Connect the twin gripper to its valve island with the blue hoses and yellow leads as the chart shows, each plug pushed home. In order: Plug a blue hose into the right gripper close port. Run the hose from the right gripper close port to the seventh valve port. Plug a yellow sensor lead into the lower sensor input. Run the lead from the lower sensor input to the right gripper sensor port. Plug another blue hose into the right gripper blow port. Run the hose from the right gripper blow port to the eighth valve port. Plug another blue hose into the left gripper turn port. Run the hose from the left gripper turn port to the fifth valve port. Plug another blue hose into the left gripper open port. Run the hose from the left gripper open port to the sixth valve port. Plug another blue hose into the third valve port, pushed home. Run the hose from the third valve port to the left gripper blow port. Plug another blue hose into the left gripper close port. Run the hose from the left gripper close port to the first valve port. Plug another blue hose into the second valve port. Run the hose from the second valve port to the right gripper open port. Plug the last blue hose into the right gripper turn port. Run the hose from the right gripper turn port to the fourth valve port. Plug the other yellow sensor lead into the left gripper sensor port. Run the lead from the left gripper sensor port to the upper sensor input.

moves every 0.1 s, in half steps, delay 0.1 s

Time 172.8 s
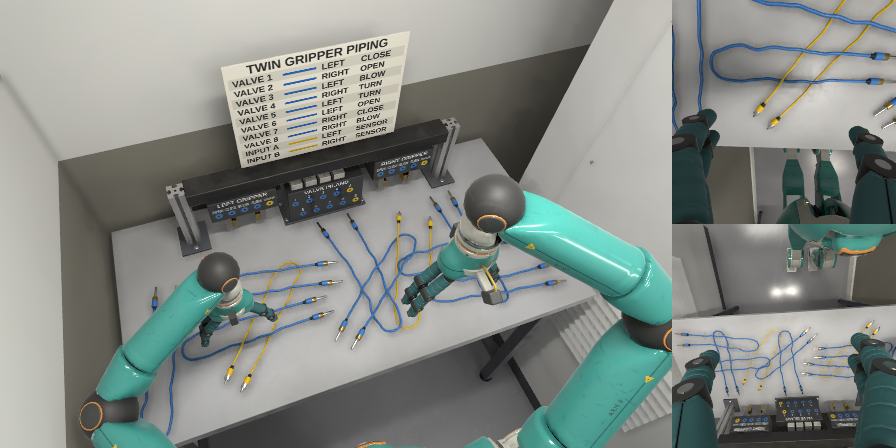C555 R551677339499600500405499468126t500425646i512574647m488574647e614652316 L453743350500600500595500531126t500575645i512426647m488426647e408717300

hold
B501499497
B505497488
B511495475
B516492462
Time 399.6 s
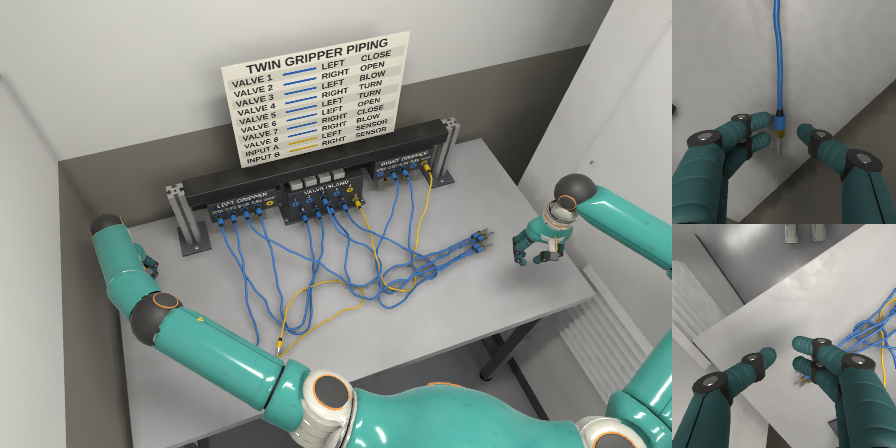C555 R616735391500600500401500515015t500484646i512516646m488516647e668682337 L381775393500600500444500417025t500522646i512479647m488479647e426702336

hold
L502510503500496500500t500499500i500501500m500501500
L506520505500494500500t500495498i500503499m500504499
L505526504t500497500i500503500m500503500
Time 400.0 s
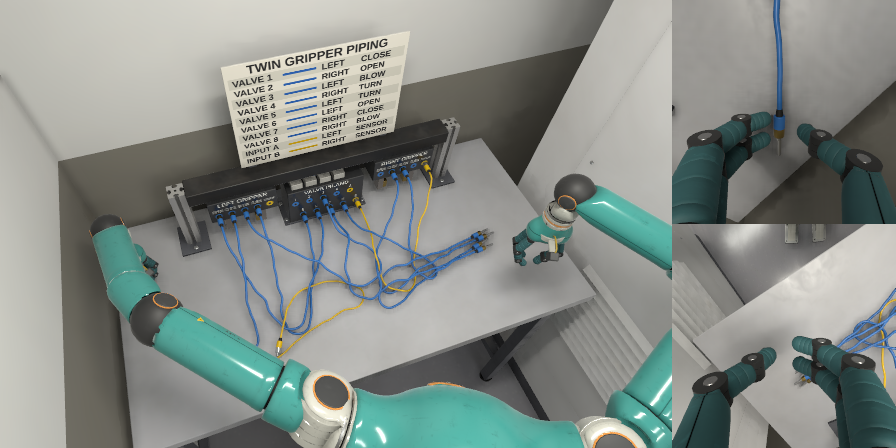C555 R616735391500600500401500515015t500484646i512516646m488516647e668683337 L381776393499600500445500416025t500522646i512479647m488479647e426702336

L503524500500498497500t500495499i500504499m500504499
L499522498t500501500i500499500m500500501
L500518500500500500500t500501500i500500501m500500501
L500510500i500499500m500499500
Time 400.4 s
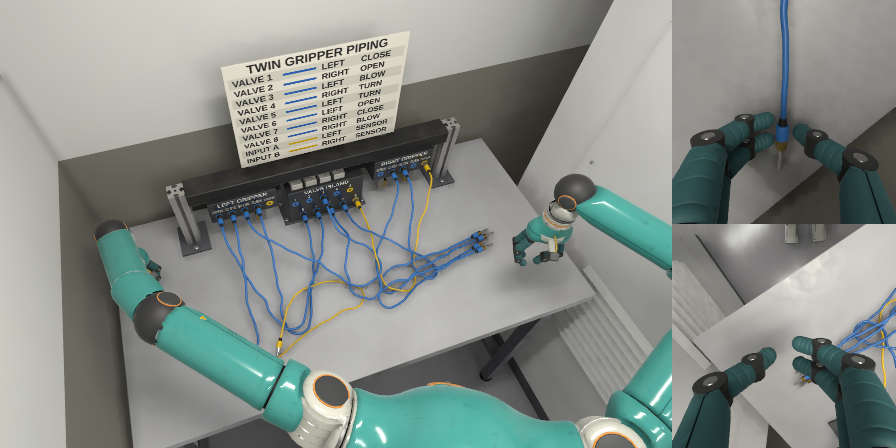C555 R616735391500600500401500515015t500484646i512516646m488516647e668683337 L382781394501600500447500415017t500517645i512483646m488483646e426704337

Li500499501
Lt500496500i500504500m500504500
Li500504501m500504501
hold
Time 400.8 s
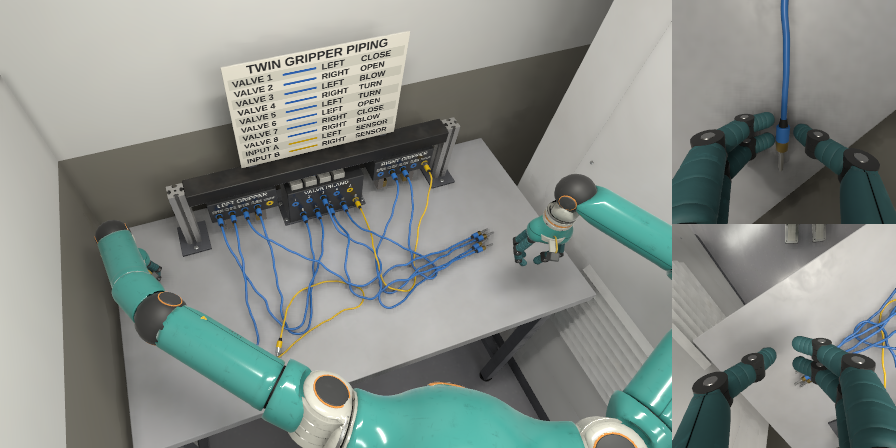C555 R616736391500600500401500515015t500484646i512516646m488516647e668683337 L382782394500600501447501415016t500517645i512483646m488484646e426704337

Lt500496500i500504500m500504500
Lt500496500i500505500m500505500
Lt500501500m500501500
Li500501500
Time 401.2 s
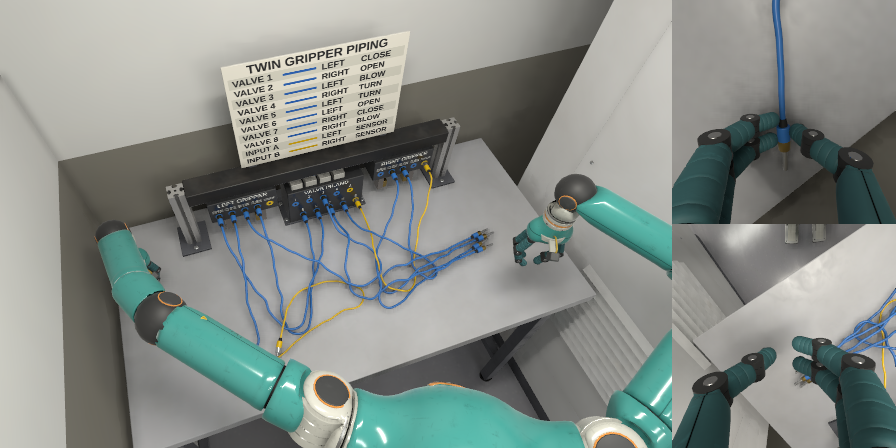C555 R616736391500600500401500515015t500484646i512516646m488516647e668683337 L382782394500600501447501415009t500514645i512488647m488487647e426704337

Lt500495499i500503499m500504499
Lt500489496i500506497m500507497
Lt500486494i500509496m500510496
Lt500487495
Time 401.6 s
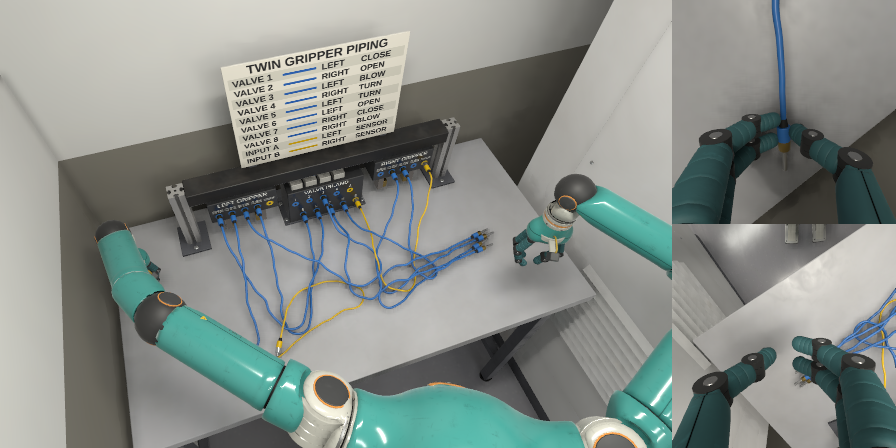C555 R616735391500600500401500515015t500484646i512516646m488516647e668683337 L381782394500600500447500415007t500513645i512489646m488488646e426704337

Lt500486494i500510496m500511496
L500506500
L500504500
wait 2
L503480500
L507456500501502502500
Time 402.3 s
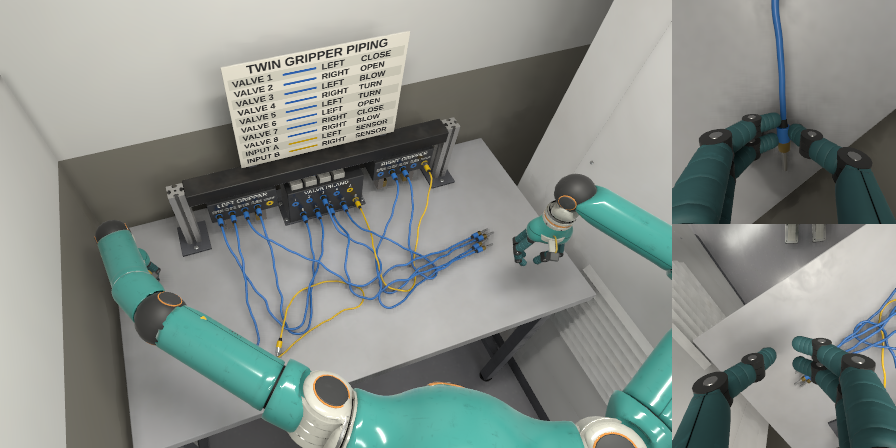C555 R616735391500600500401500515015t500484646i512516646m488516647e668683337 L381782394500600500447500415006t500512645i512489646m488488646e426704337

L520448498506504508500
L535454497512508516500
L542456497514512520500
L553454499516516523500
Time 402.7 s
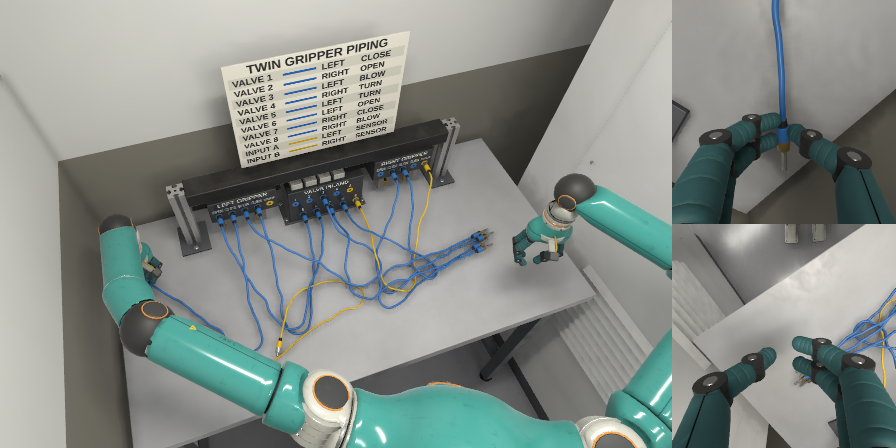C555 R616735391500600500401500515015t500484646i512516646m488516647e668683337 L386772393494600504444500417006t500512645i512489646m488488646e423697327

L571450506520520525500
L585446509523524525500
L591444507526528526500e498486428
L589446508526532523500e499492437
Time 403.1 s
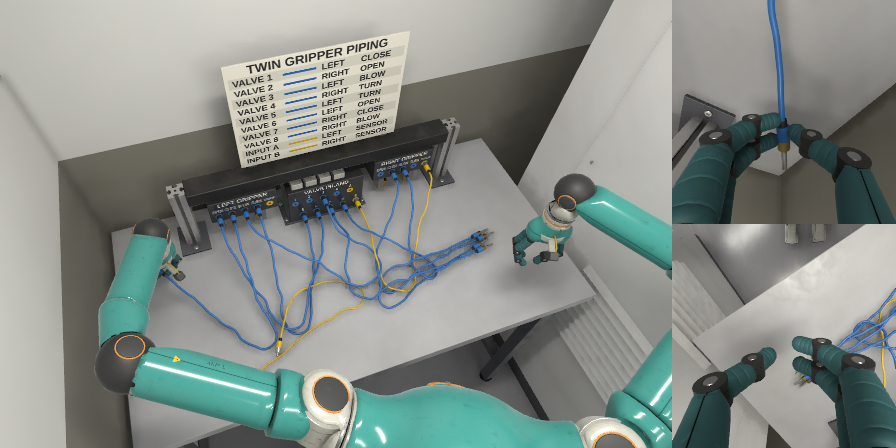C555 R616735391500600500401500515015t500484646i512516646m488516647e668683337 L399762394477595521433500426006t500512645i512489646m488488646e421690310

L589448511526534519500e501494450
L588454513519534513500e501496470
L592462518509536506500
L593472524500536500500
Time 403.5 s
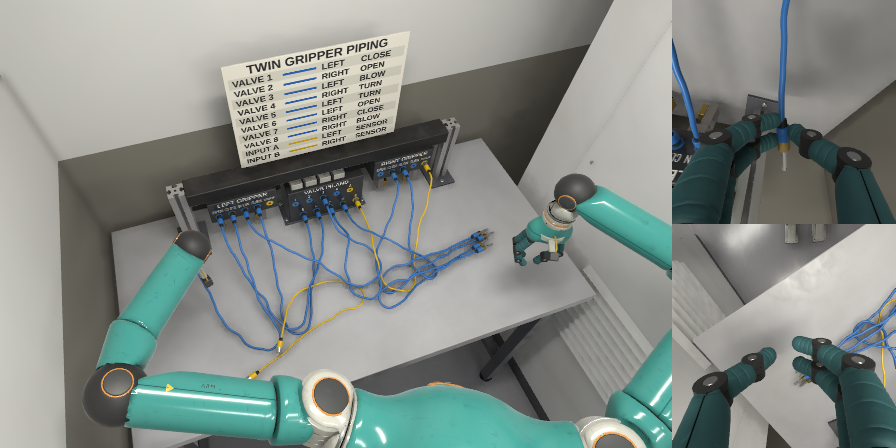C555 R616735391500600500401500515015t500484646i512516646m488516647e668682337 L421749397472585545415500447006t500512645i512489646m488488646e421689300

L595486526497536500500
L595492530499536498500
L594494536499536498500
L594498539500534500500
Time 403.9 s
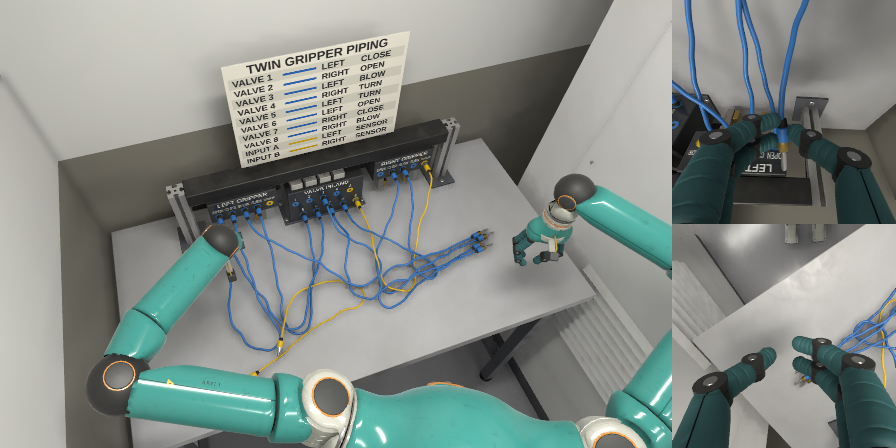C555 R616736391500600500401500515015t500484646i512516646m488516647e668682337 L439746402483585550405500468006t500512645i512489646m488488646e421689305

L592502543502534499500
L590502547502532499500
L588500548500530500500
L586502552500528500500
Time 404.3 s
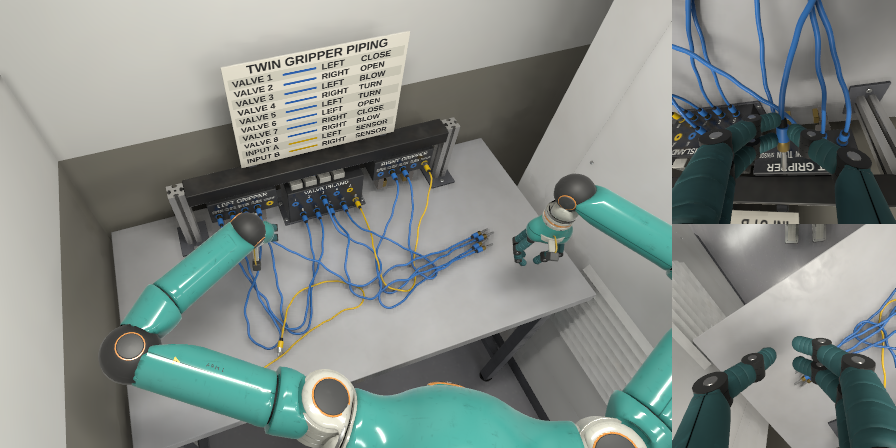C555 R616735391500600500401500515015t500484646i512516646m488516647e668682337 L459746412496585553400500493006t500512645i512489646m488488646e422690318

L584506556499526498500
L581512558499524498500
L577520556502520499500e533510574
L566524549502514499500e531512564
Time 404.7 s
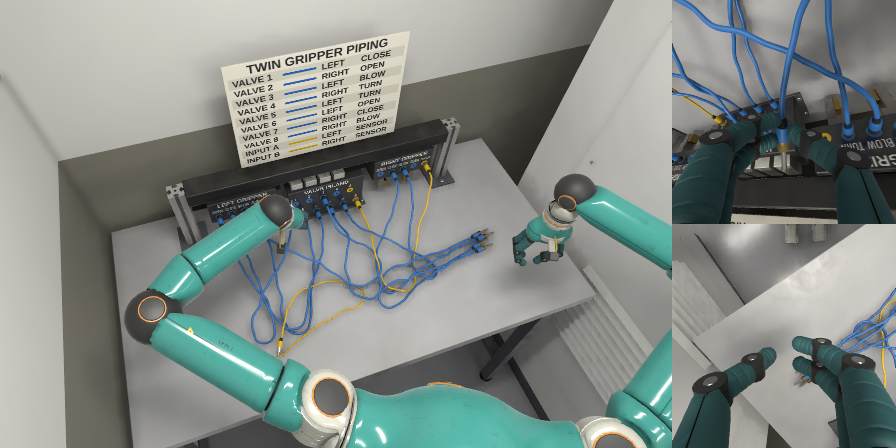C555 R616735391500600500401500515015t500484646i512516646m488516647e668682337 L478747424507585552401500513006t500512645i512489646m488488646e427694335

L548518540e526514550
L526518526494496499500e523510540
L506518513482484498500e527502538
L492518503472476498500e525504536
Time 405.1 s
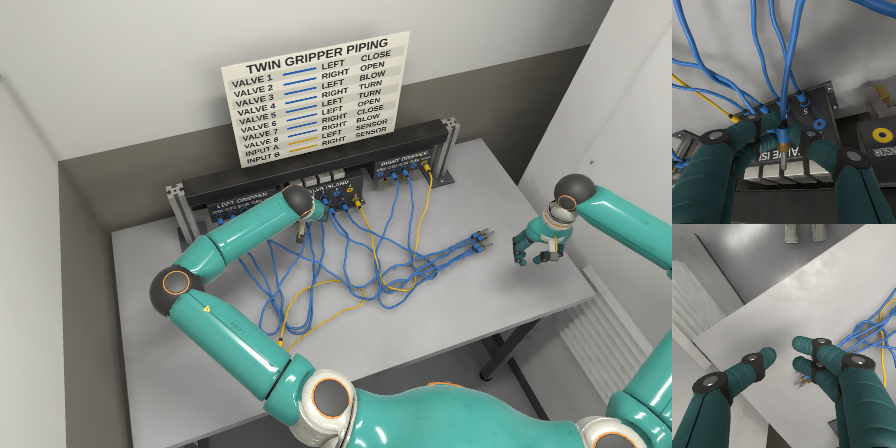C555 R616736391500600500401500515015t500484646i512516646m488516647e668683337 L488751432510586550402501517006t500512645i512489646m488488646e434696347

L488522501467470499500e529506538
L486526500463468499500
L486528500460466499500
L487524502460466499500
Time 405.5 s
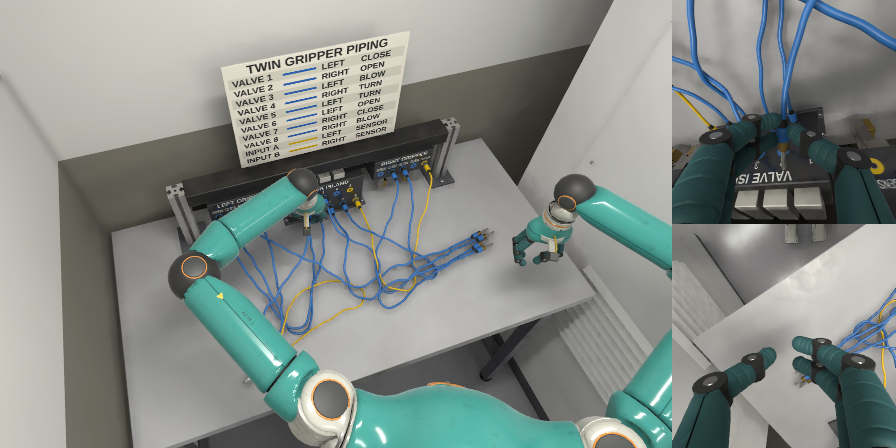C555 R616736391500600500401500515015t500484646i512516646m488516647e668683337 L486757432502597526400504493006t500512645i512489646m488488646e442698358

L488522501460464499500
L493516500467472499500
hold
hold
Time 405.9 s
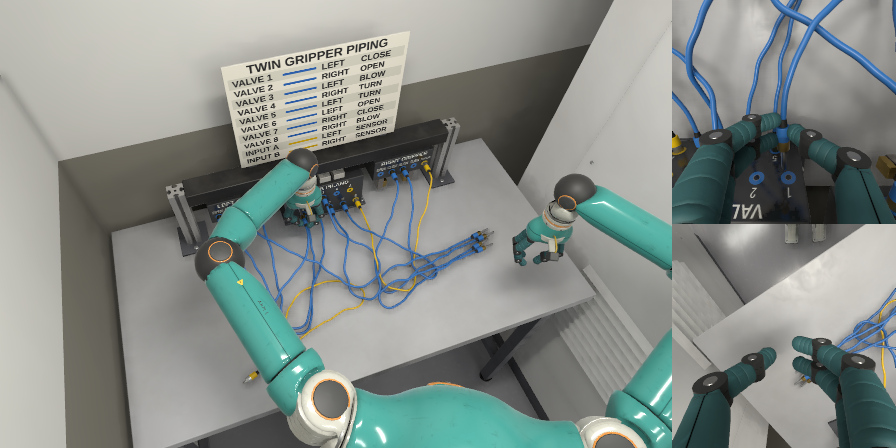C555 R616735391500600500401500515015t500484646i512516646m488516647e668683337 L484760432500600502404501472006t500512645i512489646m488488646e450700365

hold
L498500501
L498500504
L493498507500502500500
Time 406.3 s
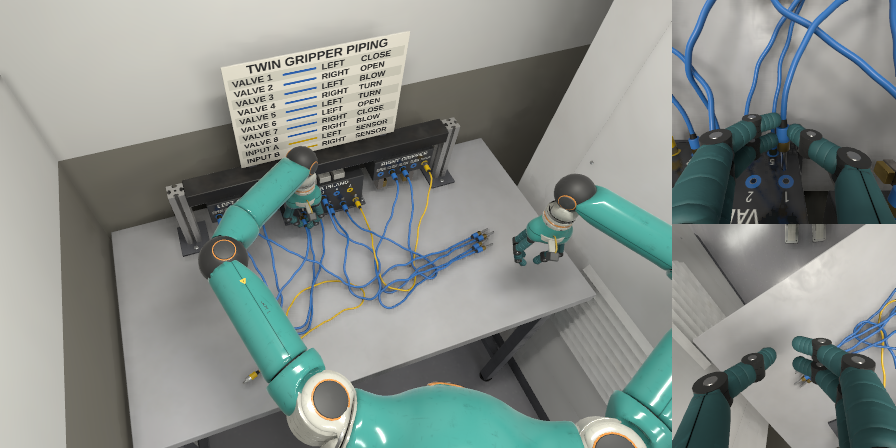C555 R616735391500600500401500515015t500484646i512516646m488516647e668683337 L484761432500600500404500471006t500512645i512489646m488488646e450700365

L491496511
L489496513500504500500
L491498511
L494502509
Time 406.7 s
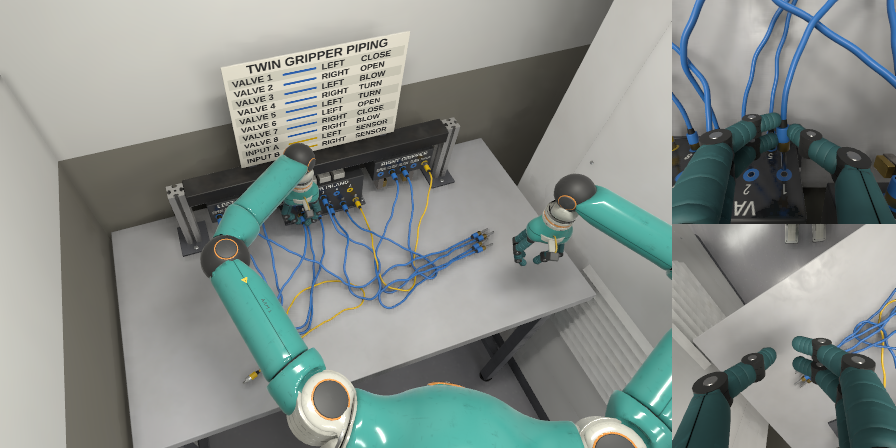C555 R616735391500600500401500515015t500484646i512516646m488516647e668683337 L482760434500600500404500473006t500512645i512489646m488488646e451701366

L497506510
L497506510
L497504510
L496502508
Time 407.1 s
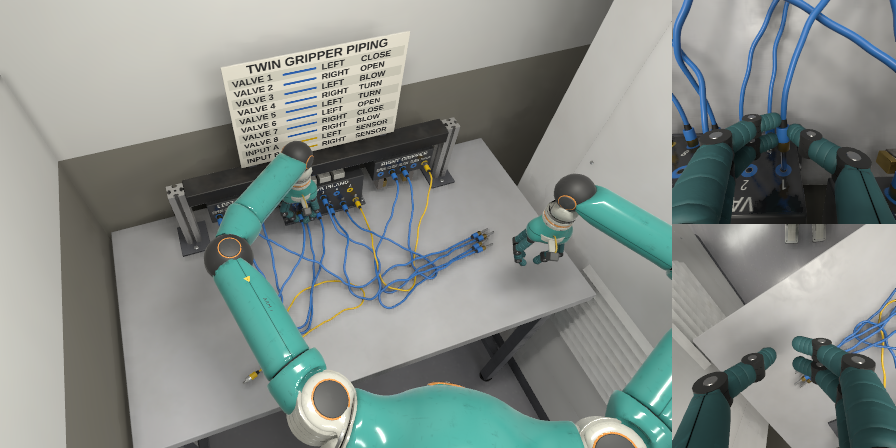C555 R616735391500600500401500515015t500484646i512516646m488516647e668683337 L481761436500600500404500473006t500511645i512489646m488488646e453701367

hold
hold
hold
L497500507
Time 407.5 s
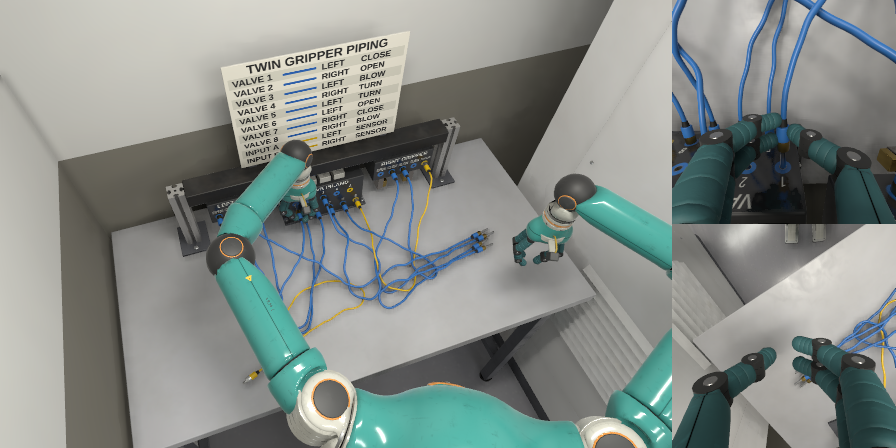C555 R616735391500600500401500515015t500484646i512516646m488516647e668683337 L481761437500600500404500473005t500511644i512490646m488487646e453702368

L495500511
L496500512
L495500513500500500500
L493502515
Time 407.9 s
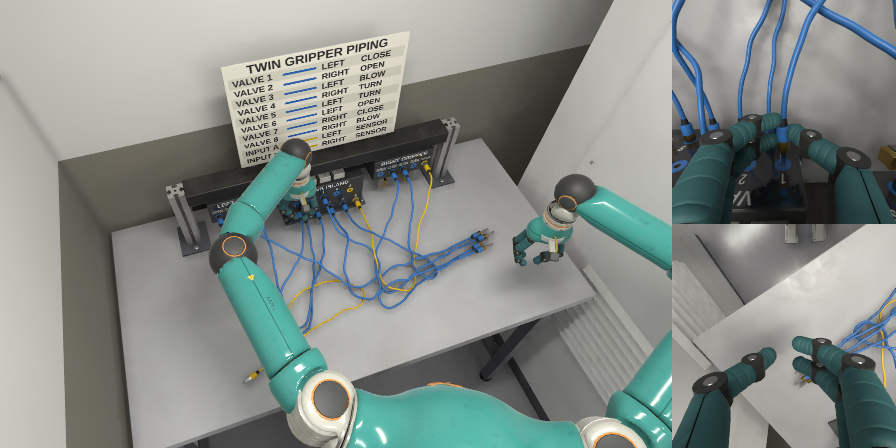C555 R616735391500600500401500515015t500484646i512516646m488516647e668683337 L480761438500600500404500473005t500511644i512490646m488487646e455702369

L493502515
L494502512
hold
L496502508
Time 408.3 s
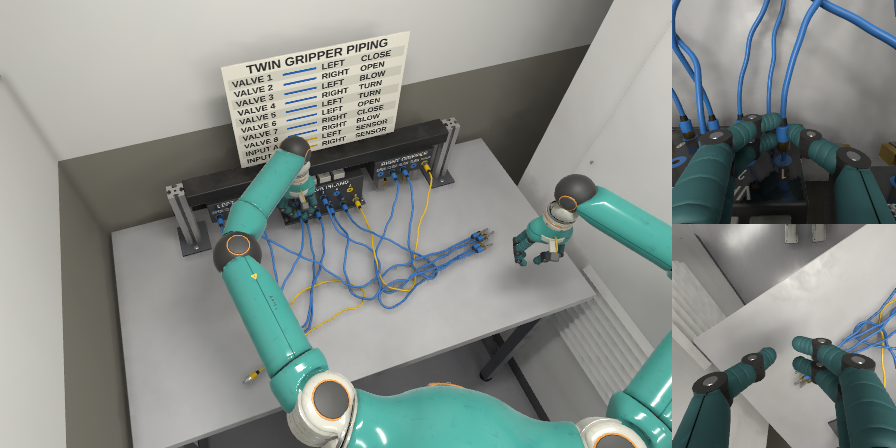C555 R616735391500600500401500515015t500484646i512516646m488516647e668683337 L480761440500600499404500474005t500511644i512490646m488487646e456703370

hold
L496502508t500484492i500512495m500514494
L494502512t500477487i500518492m500521491
L493502515t500476486i500519491m500522490
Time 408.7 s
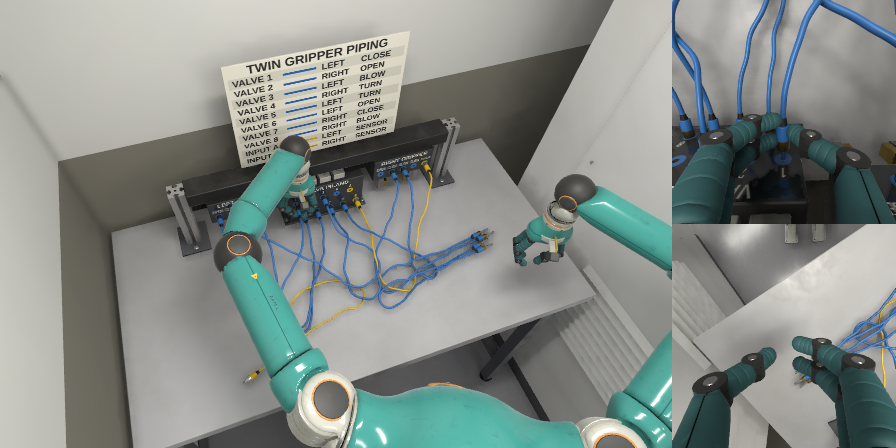C555 R616735391500600500401500515015t500484646i512516646m488516647e668683337 L480761440500600499404500474005t500511644i512490646m488487646e456703370

L491504521t500476486
L489504525
L489504525
L489506525
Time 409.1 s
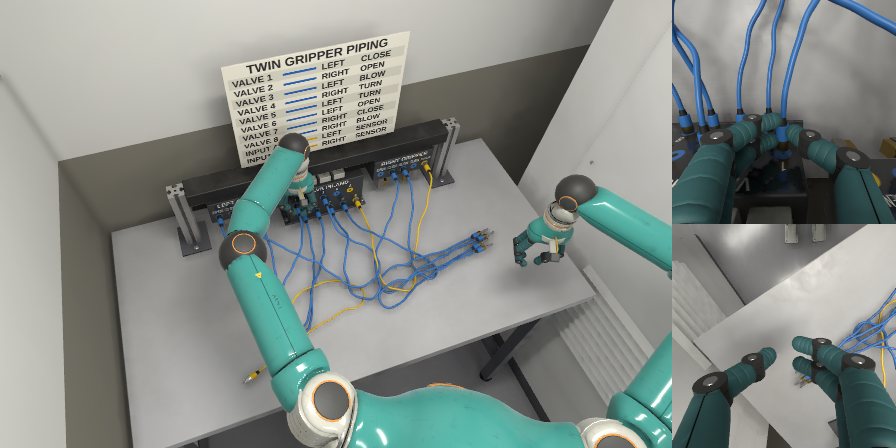C555 R616735390500600500401500515015t500484646i512516646m488516647e668683337 L479761442501600499404500474004t500510644i512490645m488488647e459704372

hold
hold
hold
L496502505t500477487
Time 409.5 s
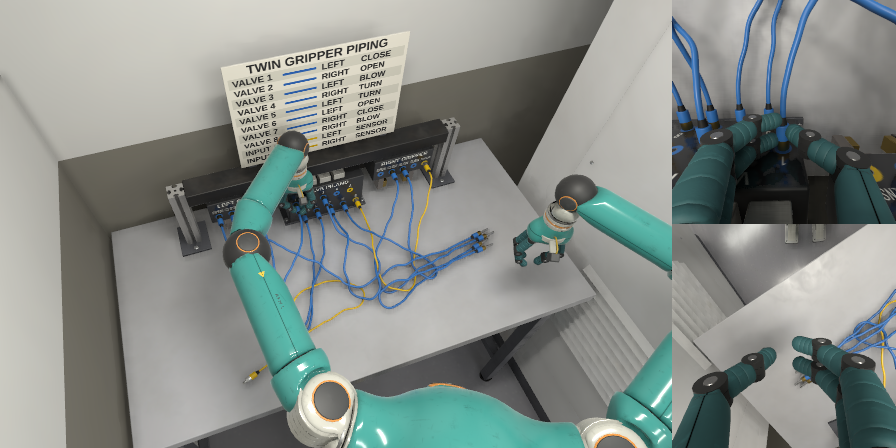C555 R616735390500600500401500515015t500484646i512516646m488516647e668683337 L479761443501600499403500474004t500510644i512490646m488488647e460704372

L499502498t500483491i500513494m500516493
L499502498t500496498i500503498m500505497
Lt500505502i500495501m500498500
L500498500t500507502i500495501m500497500
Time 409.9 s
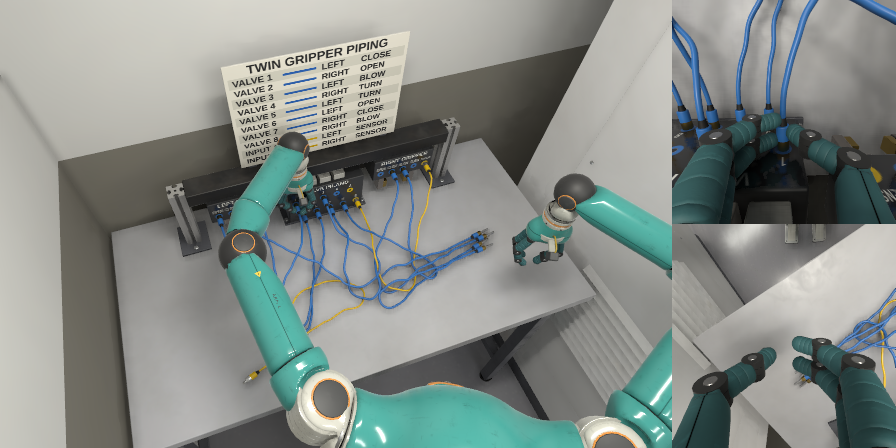C555 R616735391500600500401500515015t500484646i512516646m488516647e668683337 L479761443500600500404500474006t500511644i512489645m488487647e458703371

L500496497t500507502i500495501
L506486481t500504501m500498500
L516474467t500501500i500499500m500499500e474478481
L534454461500506500500t500499500e482466481
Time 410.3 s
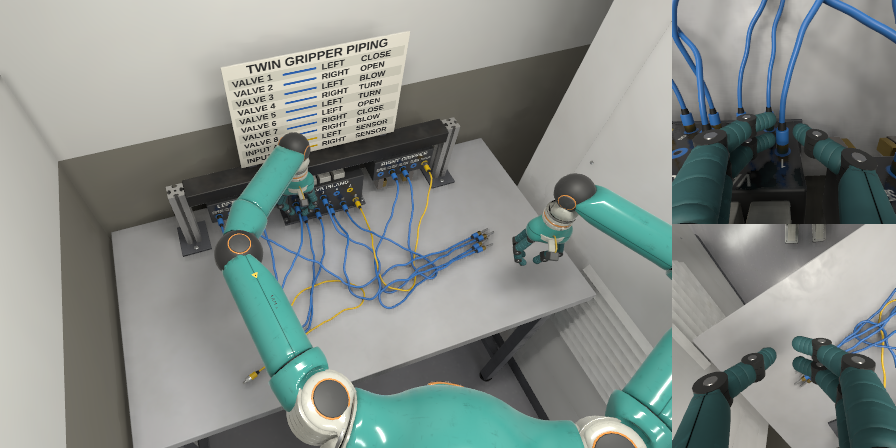C555 R616735391500600500401500515015t500484646i512516646m488516647e668683337 L480759440500600500404500473016t500518646i512484646m488484647e457702370

L554442462500512500500m500501500
L576444458500520500500
L589460449499524498500
L595464440499526498500
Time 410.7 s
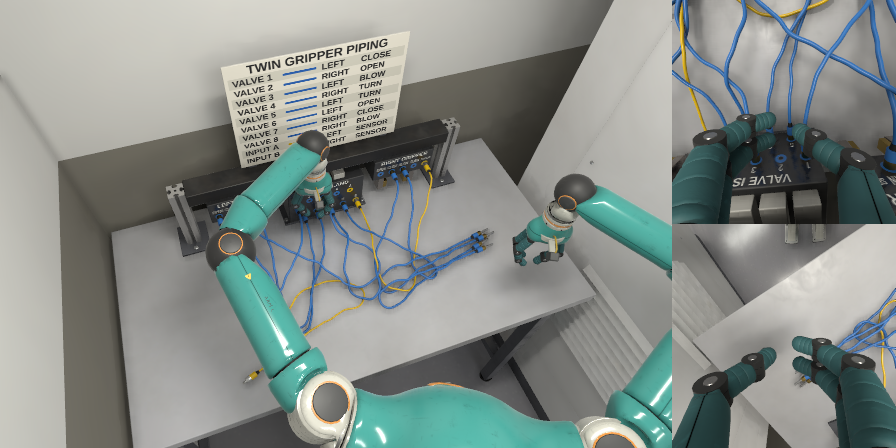C555 R616735391500600500401500515015t500484646i512516646m488516647e668683337 L493748431500600500401500484015t500517646i512484646m488484647e454696367

L593466431499526498500e510480500
L592468430499526498500e517474503
L588470430498524501500
L581474438497520500500
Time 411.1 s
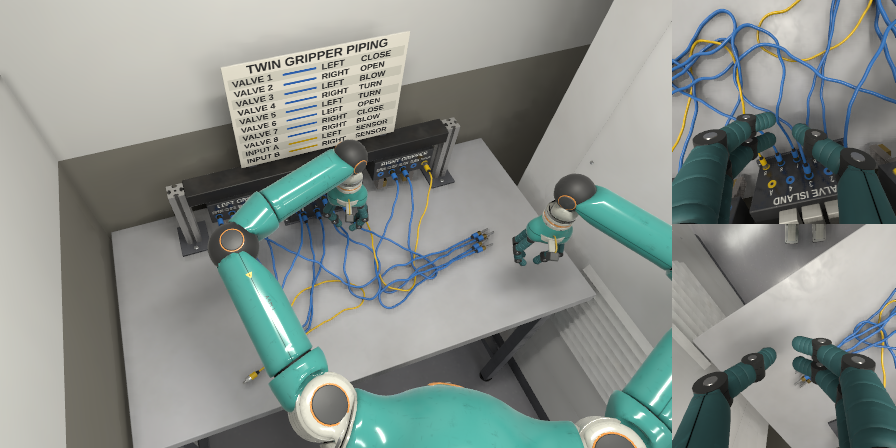C555 R616735391500600500401500515015t500484646i512516646m488516647e668683337 L515740414500600501400500506015t500517646i512484646m488485647e458690368

L571476447499516498500
L554482459499510498500
L538486471
L518494484500502500500
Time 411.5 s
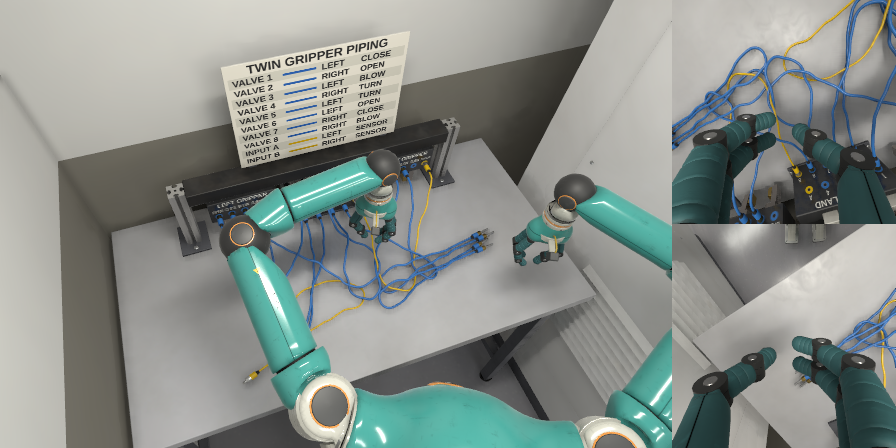C555 R616735391500600500401500515015t500484646i512516646m488516647e668683337 L527736405500600500401500514015t500517646i512484646m488485647e462688370

hold
L500500500
hold
B500500501
B501500506
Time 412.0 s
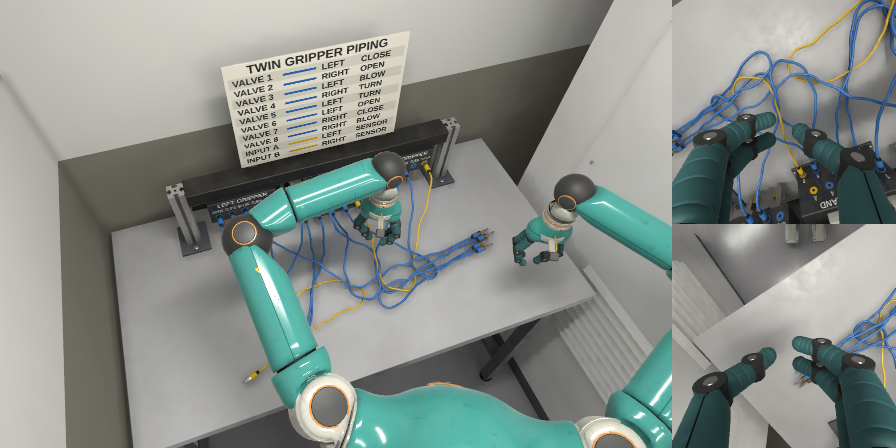C555 R616735391500600500401500515015t500484646i512516646m488516647e668683337 L528735404500600500401500514015t500517646i512484646m488485647e463688370

B503501517
B506501530
B508502542
B510502552
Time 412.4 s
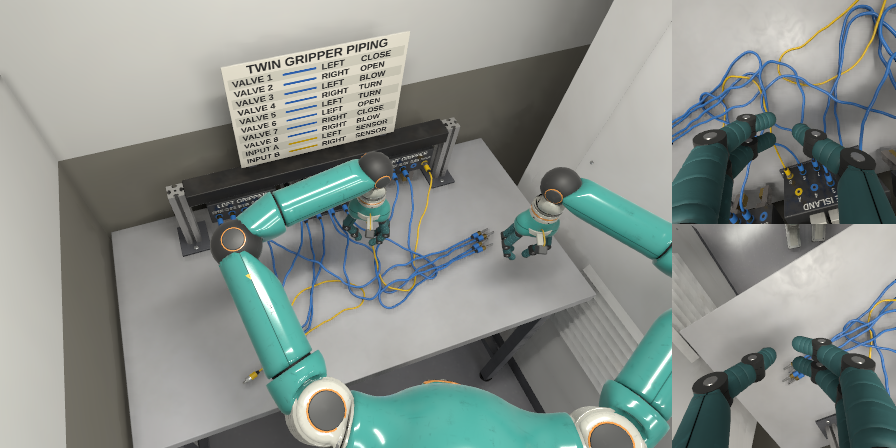C555 R608735396500600500400500508015t500484646i512516646m488516647e665683344 L519735404500600501400500508015t500517646i512484646m488485647e458688366

B512503560
B513503567
B514503572
B514504576
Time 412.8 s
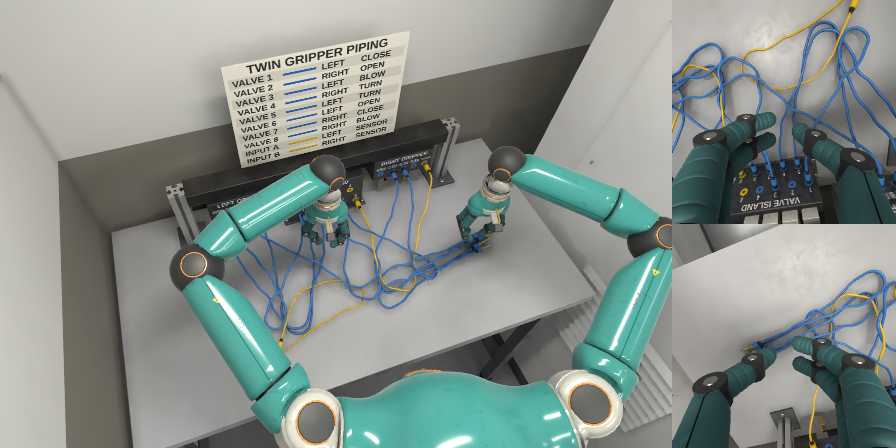C555 R583735410500600500401500490015t500484646i512516646m488516647e650683367 L495735400500600500401500489015t500517646i512484646m488485647e443688353

B514504577
B514504576
B514503572
B513503567
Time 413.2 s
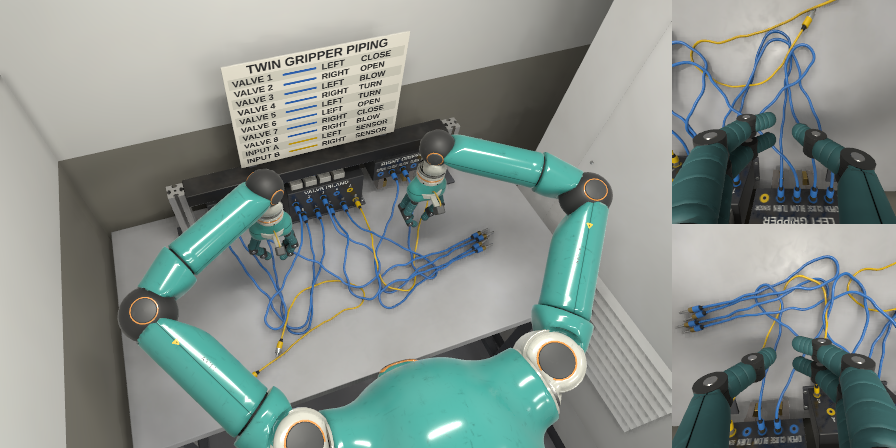C555 R550735419500600500406500467015t500484646i512516646m488516647e625683393 L466735390500600500406500466015t500517646i512484646m488485647e426688332

B511503560
B509503552
B508502541
B506501530
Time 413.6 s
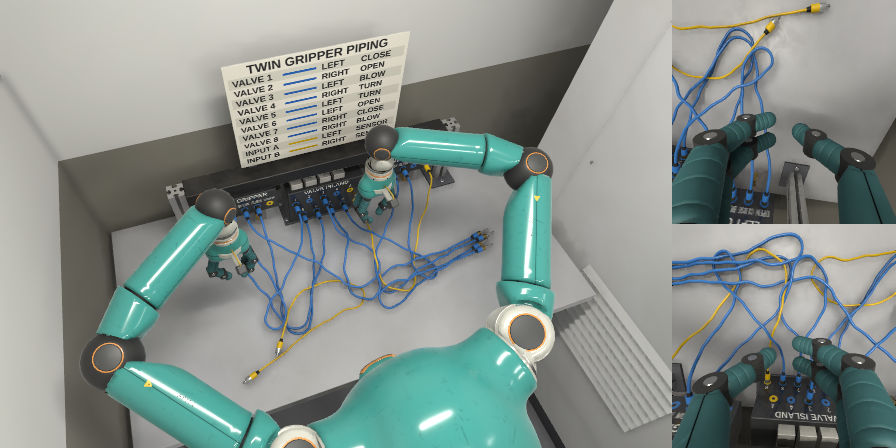C555 R522735421500600500413500450015t500484646i512516646m488516647e597683412 L445735377500600500414500450015t500517646i512484646m488485647e416688309

B503500518
hold
hold
hold
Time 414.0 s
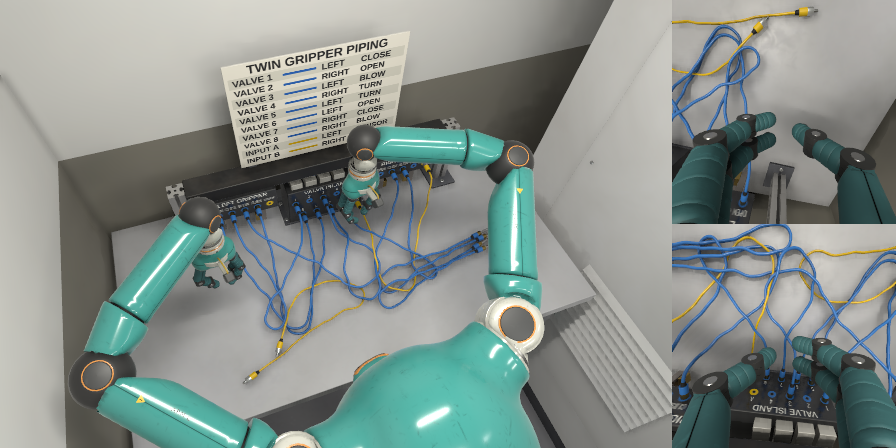C555 R517735421500600500415500447015t500484646i512516646m488516647e592683414 L442735374500600500415500447015t500517646i512484646m488485647e415688306

hold
hold
hold
R522500504500506500500t500502500i500499500m500498500
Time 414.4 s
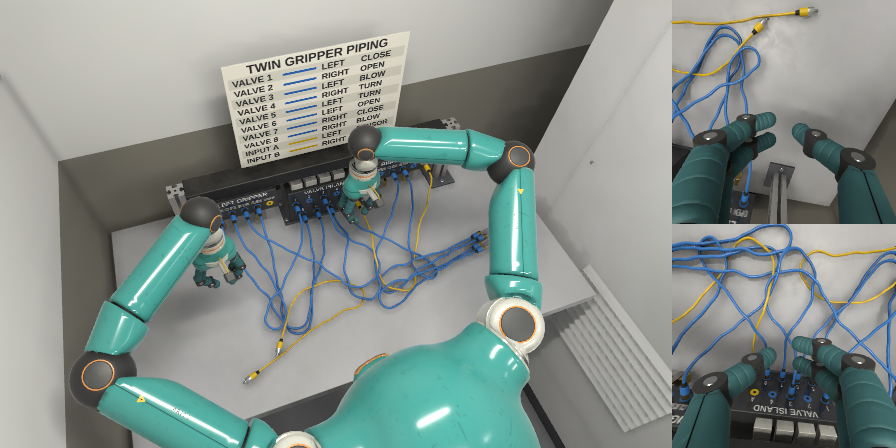C555 R518735421500600500415500447015t500484646i512516646m488516647e592683414 L442735374500600500415500447015t500517646i512484646m488485647e415688306

R549502510500514500500t500506500i500496500m500495500
R576504514500522500500
R596504518500532500500i500496500m500495500
R611504522500544500500t500502499i500499500m500499499
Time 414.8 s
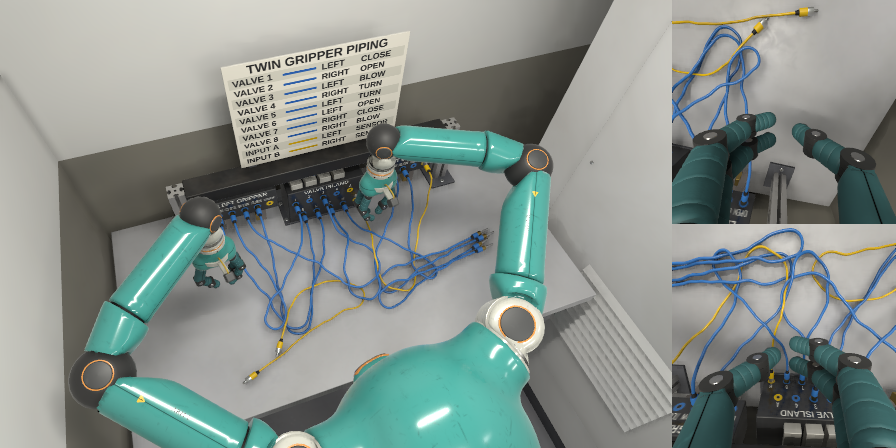C555 R533736424500600500407500462005t500489646i512512646m488511647e607684411 L442735374500600500415500447015t500517646i512484646m488485647e415688306

R619504523499552498500t500505498i500497499m500496499e603506461
R621504522499558498500t500499500i500498500m500499500
R618504521499560498500t500499501
R619504523500564497500
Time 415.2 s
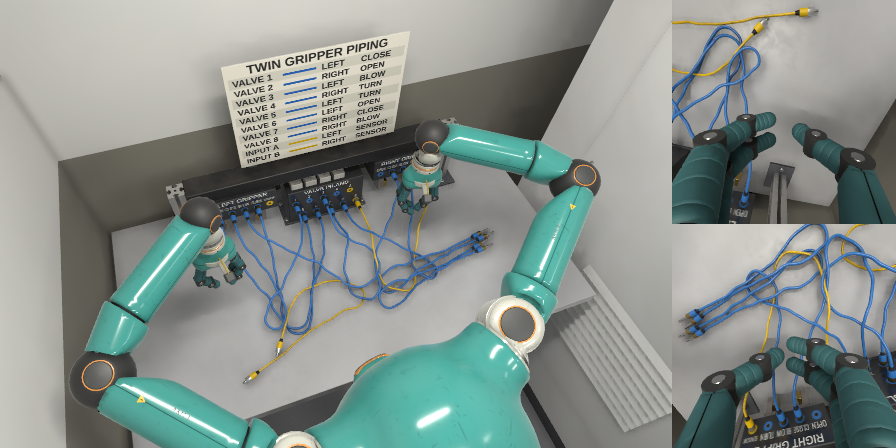C555 R556737428499600500400499498002t500491645i512510646m488509646e624686404 L442735374500600500415500447015t500517646i512484646m488485647e415688306

R621506525502566499500t500499500
R619510523500568500500
R614522522499568498500
R597552519499564498500
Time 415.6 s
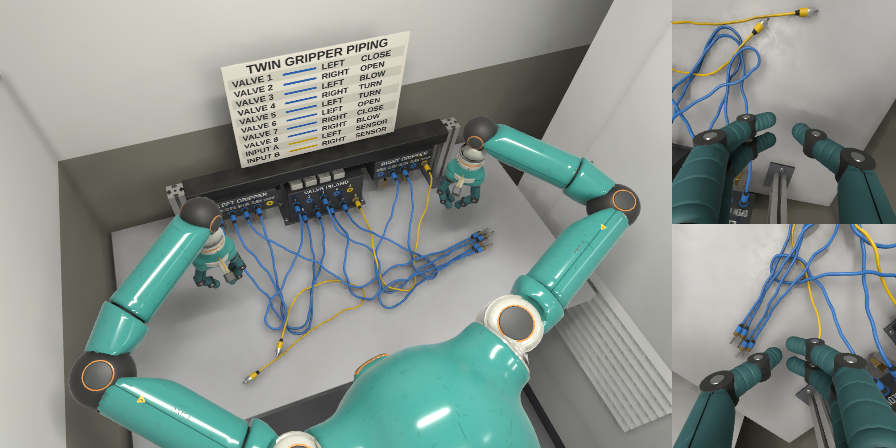C555 R582739434499600500411499546003t500489645i512510646m488510646e642690392 L442735374500600500415500447015t500517646i512484646m488485647e415688306

R580584516500560497500
R568598513500554497500
R560602512502548499500t500495500i500504500m500505500
R546596509502536499500t500489500i500511500m500511500
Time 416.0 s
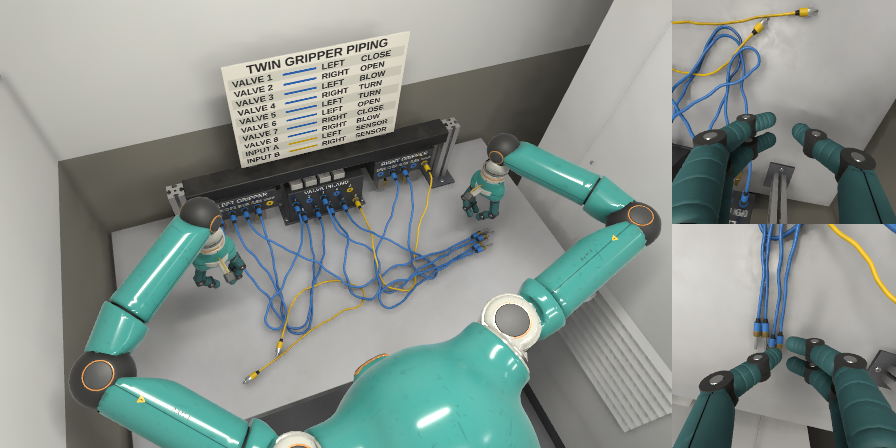C555 R599757437500600499439501579004t500489645i512510646m488510646e650693383 L442735374500600500415500447015t500517646i512484646m488485647e415688306

R533586506500526500500
R517568503501514502500t500493500
R506550501
R500526500
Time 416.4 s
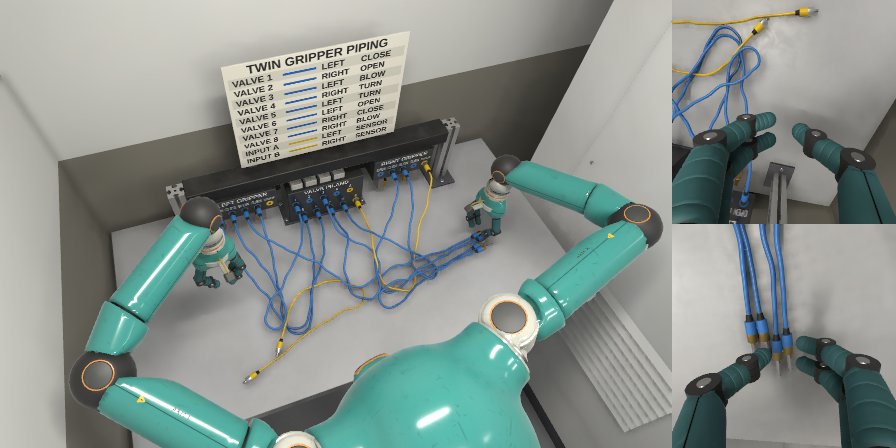C555 R605774438500600500453500588024t500479645i512520646m488520646e651693382 L442735374500600500415500447015t500517646i512484646m488485647e415688306

Rm500501500
hold
hold
R493508497500492497500t500505500i500492500m500495500
R488514496500486497500i500496500
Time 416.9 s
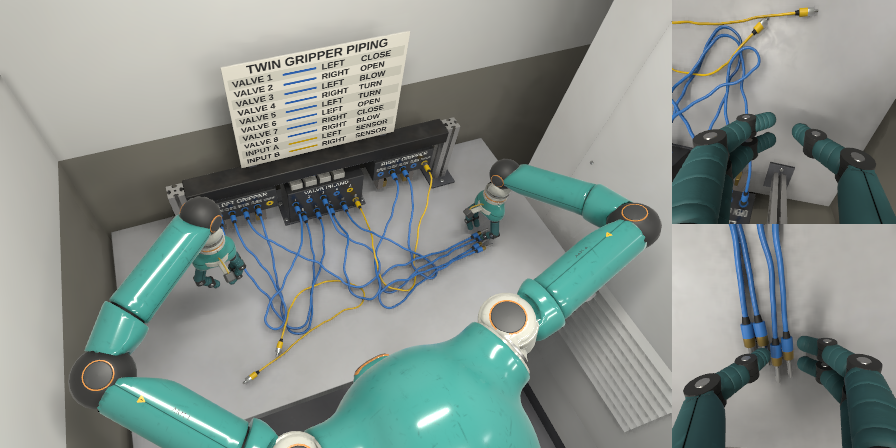C555 R604777438500600500451500587024t500479645i512520646m488520647e650693383 L442735374500600500415500447015t500517646i512484646m488485647e415688306

R490510497500490500500t500505500i500496500m500495500
Rt500505500i500495500m500495500
R500500500t500505500m500495500
Rt500505500i500495500m500495500
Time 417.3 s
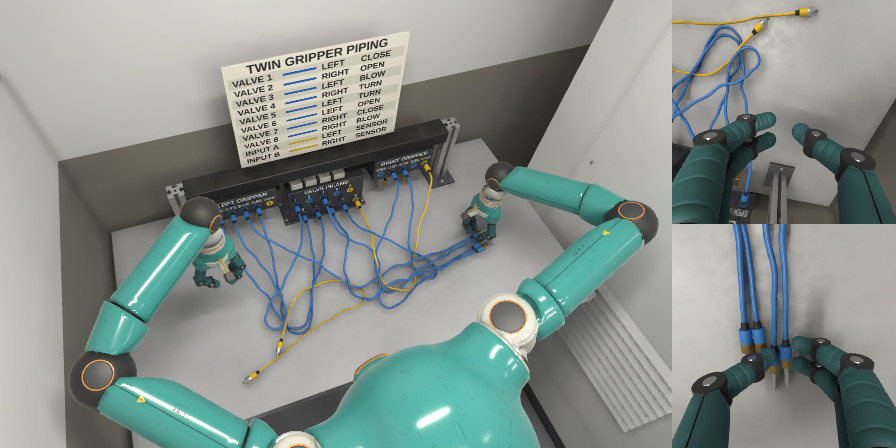C555 R603778438500600500447500585011t500486645i512513647m488514647e649693384 L442735374500600500415500447015t500517646i512484646m488485647e415688306

Rt500505500i500495500m500495500
Rt500505500i500495500m500495500
Rt500505500i500495500m500495500
Rt500505500i500495500m500495500
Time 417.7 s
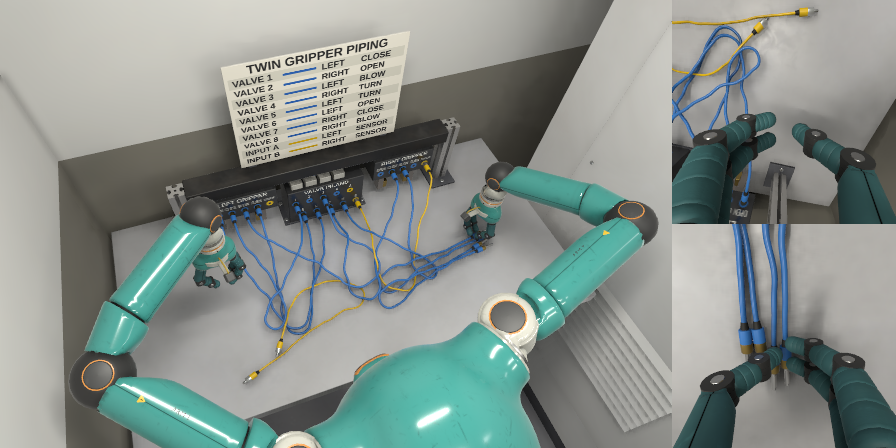C555 R603778438500600500447500585001t500491645i512509647m488509647e649693384 L442735374500600500415500447015t500517646i512484646m488485647e415688306

R500504500t500503499i500497499m500497499
R500508500t500506497i500495498m500495498
R500508500t500502498i500498498m500498498
R500508500t500498500i500502500m500502500
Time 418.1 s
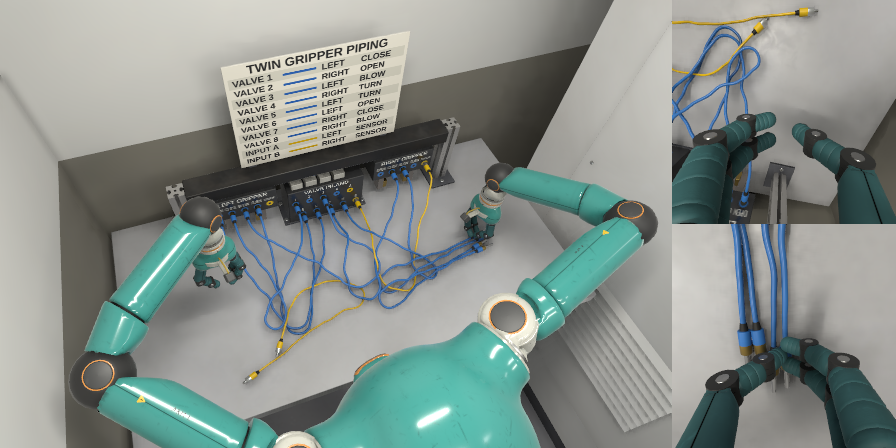C555 R603779438500600500447500585000t500495644i512505646m488504646e649694385 L442735374500600500415500447015t500517646i512484646m488485647e415688306

R500510500t500489501i500511501m500511501
R502514499t500493501i500506501m500508502
R502516499t500489501i500510501m500516503
R503516498t500491501m500514502
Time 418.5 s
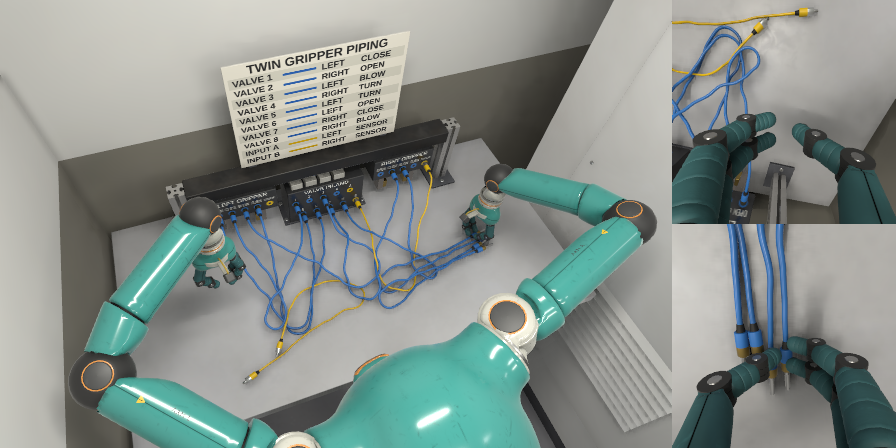C555 R603780438500600501447500585005t500489644i512512646m488511646e649694385 L442735374500600500415500447015t500517646i512484646m488485647e415688306

R500508500t500491501m500508501
Rm500501500
R500500500m500498500
Rt500499500
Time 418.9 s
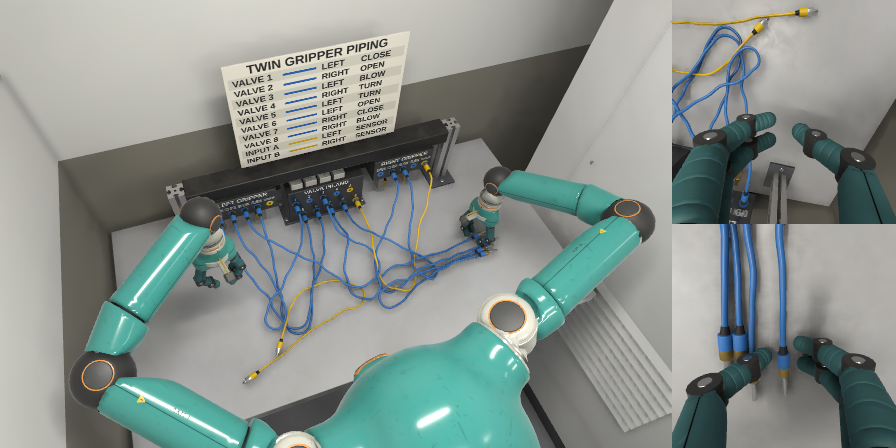C555 R603782438500600500447500585022t500479646i512517647m488520647e649694386 L442735374500600500415500447015t500517646i512484646m488485647e415688306

Rt500501500
Rt500502500m500499500
Rt500502500
Rt500502500m500498500
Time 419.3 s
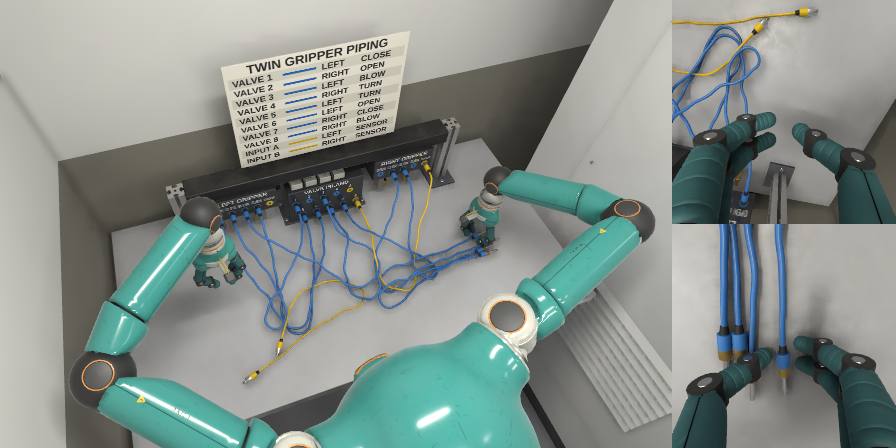C555 R603782438500600500447500585021t500480646i512517647m488518647e649694386 L442735374500600500415500447015t500517646i512484646m488485647e415688306

R502500499m500499500
R502500496500502500500t500501500
R502502496
R502508499
